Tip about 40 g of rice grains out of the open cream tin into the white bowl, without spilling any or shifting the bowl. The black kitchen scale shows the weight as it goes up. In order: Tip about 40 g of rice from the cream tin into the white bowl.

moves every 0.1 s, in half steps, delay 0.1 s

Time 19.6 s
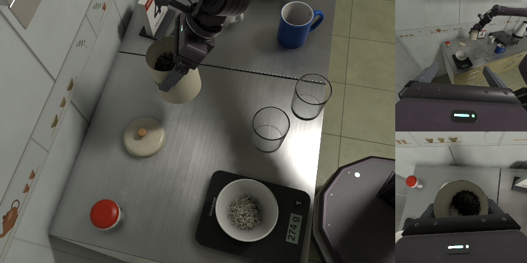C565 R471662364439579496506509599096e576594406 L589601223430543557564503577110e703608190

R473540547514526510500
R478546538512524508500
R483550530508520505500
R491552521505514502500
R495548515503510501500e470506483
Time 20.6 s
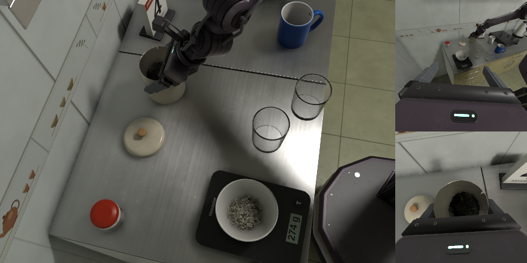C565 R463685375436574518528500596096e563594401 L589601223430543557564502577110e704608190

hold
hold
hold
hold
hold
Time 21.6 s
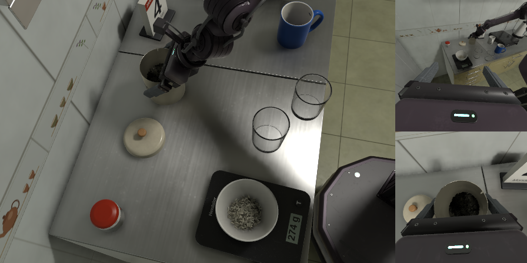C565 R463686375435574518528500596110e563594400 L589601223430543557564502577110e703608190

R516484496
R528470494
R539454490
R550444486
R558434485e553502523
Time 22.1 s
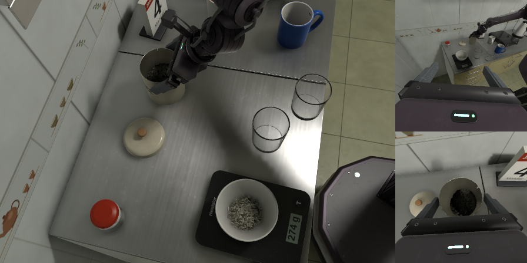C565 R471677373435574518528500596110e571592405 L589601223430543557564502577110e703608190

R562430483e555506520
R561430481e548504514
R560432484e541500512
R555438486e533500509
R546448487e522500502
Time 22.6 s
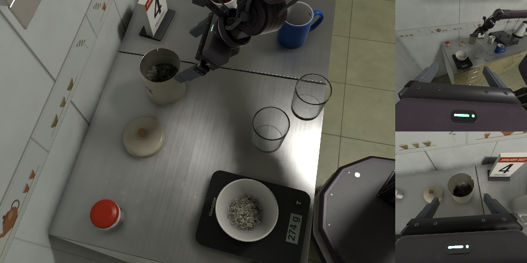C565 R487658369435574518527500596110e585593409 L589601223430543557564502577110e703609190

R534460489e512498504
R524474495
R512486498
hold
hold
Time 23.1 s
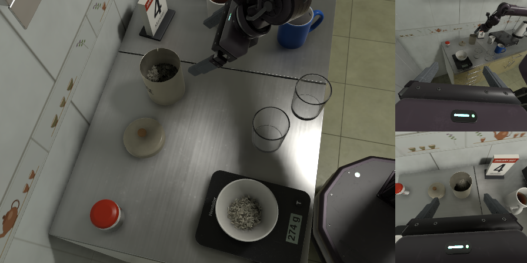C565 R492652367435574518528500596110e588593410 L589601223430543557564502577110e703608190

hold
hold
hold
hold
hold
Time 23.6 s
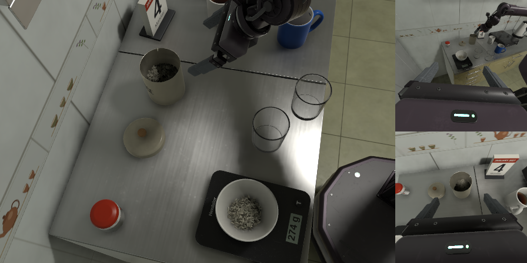C565 R492652367435574518528500596110e588593410 L589601223430543557564502577110e703608190

hold
hold
hold
hold
hold
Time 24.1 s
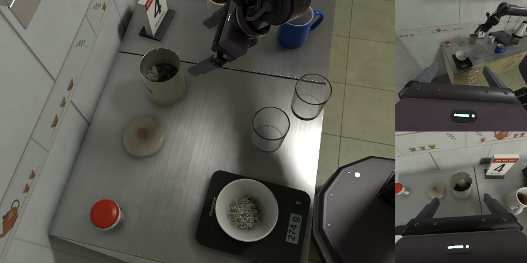C565 R492652367435574518528500596110e588593410 L589601223430543557564502577110e703608190

done
